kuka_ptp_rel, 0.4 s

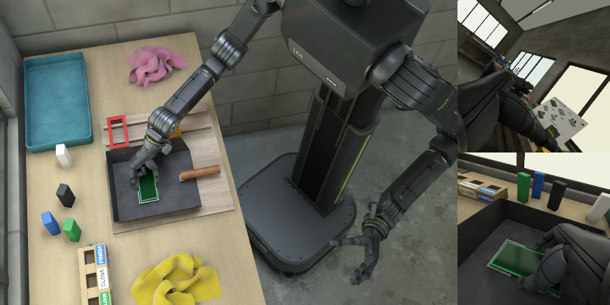R joints 10 19 -17 81 16 -43 54, 551 -196 33, 17 47 -86, 89 -46 -8, 32, tips 12 8 104, 12 67 105, 5 38 54, -8 35 48, -18 35 44. L joints -46 20 13 118 55 28 48, 354 363 242, 94 -35 1, -33 -91 -26, 81, tips 13 10 103, 18 -89 104, 3 -89 105, -11 -90 102, -24 -88 86. Torso joints 885. Base. Camera 811 451 1344, -34 -37 -86, -77 64 2

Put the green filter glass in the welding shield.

R: PTP_REL {A1 0.14, A2 0.56, A3 -0.78, A4 -1.34, A5 1.81, A6 2.61, A7 0.18}
R: GRIP(16.5)
L: PTP_REL {A1 0.04, A2 0.04, A3 -0.10, A4 -0.15, A5 -0.07, A6 0.13, A7 0.06}
